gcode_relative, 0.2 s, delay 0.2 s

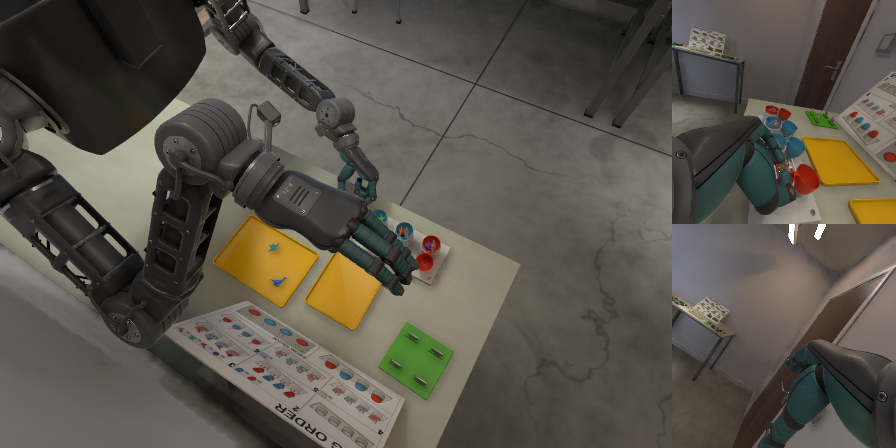R 587 -119 521, 50 1 -87, 87 0 50, 96, tips 15 -12 123, 21 106 124, 4 106 125, -13 107 122. L 392 140 69, 11 -73 -68, -99 -14 -1, 5, tips 17 -32 107, 18 -60 108, 7 -44 69, -10 -41 62. Base. Camera 691 -287 995, -29 35 -89, 84 53 -7

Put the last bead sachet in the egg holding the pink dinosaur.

T2 G91 G1 X-0.3 Y-0.4 Z-0.3 A0.0 B0.0 C0.0 S8.9
T2 M100 (thumb) -0.1 5.6 1.9
T2 M100 (index) 0.0 -4.0 0.1
